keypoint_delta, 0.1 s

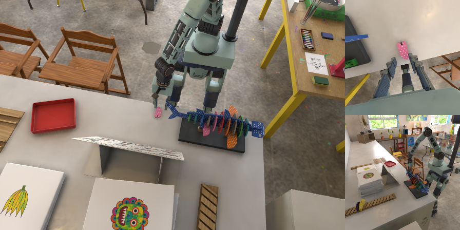R 31 1052 745, -1 100 -1, -99 0 17, 42. Base. Camera 1100, 7 83 55, 100 -9 0

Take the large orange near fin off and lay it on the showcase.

R538470499500500500500500500 B500500500
